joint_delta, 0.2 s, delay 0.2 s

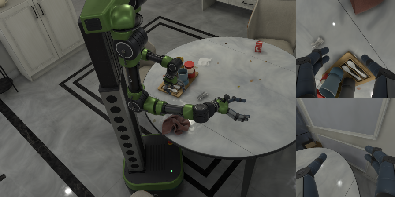R joints 24 -11 110 73 -63 25, 582 -290 1099, 96 -7 -26, -8 -100 0, 95, tips 0 -57 146, 12 55 146, -12 55 146. L joints -31 -26 111 11 -107 35, 246 126 862, 26 6 -96, -97 -1 -26, 80, tips 0 49 146, 12 -48 147, -12 -48 147. Torso joints 775. Base. Camera 277 -1228 2188, -12 70 -71, 99 2 -15

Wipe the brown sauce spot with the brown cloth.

R500500500500500500501t500499500i500501500m500501500 L352597409705667976499t500500500i500500499m500500499 B500500500
